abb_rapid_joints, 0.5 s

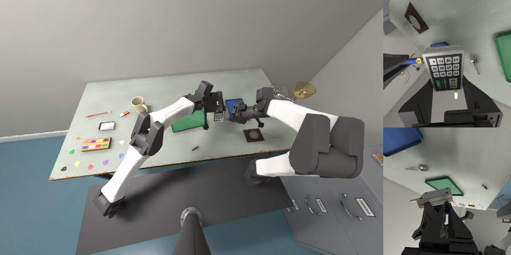R joints -17 -8 136 31 42 -71, 358 -291 152, 46 63 -62, -85 50 -13, 9. L joints 49 62 47 17 74 37, 439 -256 132, 29 -77 -57, 47 63 -62, 65. Camera 19 -12 729, 49 -9 -87, -18 -98 0
T_ROB_R: MoveAbsJ [-17.4,-8.4,135.5,30.8,42.4,-70.5], vmax, fine, tool0;
T_ROB_R: g_MoveTo 8.7;
T_ROB_L: MoveAbsJ [49.5,62.4,47.1,16.9,73.7,37.0], vmax, fine, tool0;
T_ROB_L: g_MoveTo 64.5;

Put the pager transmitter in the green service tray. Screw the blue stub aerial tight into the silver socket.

T_ROB_R: MoveAbsJ [-22.2,2.1,128.5,32.3,40.6,-13.1], vmax, fine, tool0;
T_ROB_R: g_MoveTo 4.4;
T_ROB_L: MoveAbsJ [49.4,62.4,47.1,16.9,73.7,37.0], vmax, fine, tool0;
T_ROB_L: g_MoveTo 54.5;
